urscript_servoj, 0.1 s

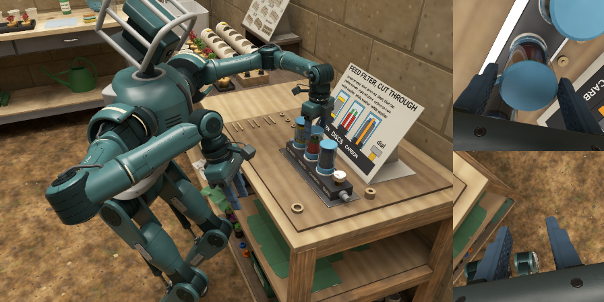R joints 121 69 -99 127 -86 88 57, 405 -269 237, 35 0 -94, 0 -100 0, 39. L joints 95 42 -87 88 -86 97 -165, 510 216 163, 0 0 -100, 53 85 0, 66. Torso joints 337. Base. Camera 641 -915 834, -31 77 -55, 94 35 -4
servoj([2.1149, 1.2027, -1.7302, 2.2109, -1.5057, 1.5410, 1.0015]) # right
rq_move(165) # right
servoj([1.6627, 0.7277, -1.5171, 1.5423, -1.5003, 1.6889, -2.8788]) # left
rq_move(102) # left
set_torso([0.337])
set_base([0.000, 0.000, 0.0000])

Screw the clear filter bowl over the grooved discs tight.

servoj([1.6630, 0.7279, -1.5177, 1.5424, -1.4998, 1.6885, -2.8217]) # left
set_base([0.000, 0.000, -0.0002])
